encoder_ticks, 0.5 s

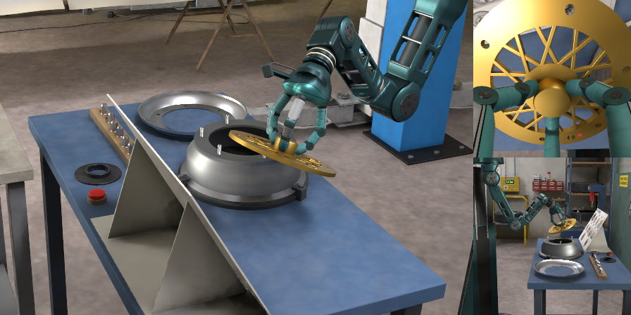R joints -54 19 121 25 -81 147, 323 426 178, 21 36 -91, 7 -93 -36, 37, tips 0 -26 151, 23 13 151, -23 13 151. Torso joints 745. Base. Camera -1 1769 813, 27 -86 -44, -95 -32 4
1432,2260,3420,2334,1127,3723,37,0,-26,151,23,13,151,-23,13,151,745,0,0,2048

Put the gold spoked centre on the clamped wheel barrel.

1608,2324,3434,2405,930,3697,22,0,4,134,-12,-8,125,13,-7,125,745,0,0,2048
